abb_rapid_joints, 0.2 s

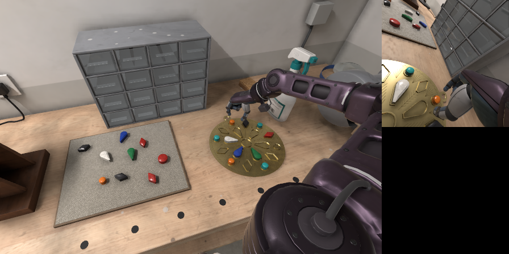R joints 87 102 -103 91 112 -41 -38, 365 -521 939, 2 -2 -100, 97 23 1, 24, tips 13 14 104, 13 64 105, 5 36 59, -9 34 51, -19 34 46. Torso joints 682. Base. Head -43 46. Camera 108 -59 1404, 51 -47 -72, -68 -73 0
MoveAbsJ [86.5,102.2,-102.7,90.6,112.0,-40.5,-37.7], vmax, fine, tool0;
g_MoveTo 23.8;
Set_thumb [12.6,13.9,104.3];
Set_index [12.7,64.4,105.5];
Set_middle [5.0,36.2,59.0];
Set_ring [-8.9,34.4,51.3];
Set_little [-18.5,33.9,46.4];
Set_torso [682.3];
Set_base [0.0,0.0,0.0];
Set_head [-43.0,46.1];

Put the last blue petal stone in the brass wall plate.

MoveAbsJ [84.6,98.2,-98.4,99.3,102.1,-40.7,-27.0], vmax, fine, tool0;
g_MoveTo 22.9;
Set_thumb [12.4,14.7,104.3];
Set_index [12.6,64.2,105.5];
Set_middle [5.0,35.8,61.1];
Set_ring [-9.0,34.0,52.0];
Set_little [-17.5,32.9,49.4];
Set_base [0.0,0.1,0.0];
Set_head [-42.9,46.1];
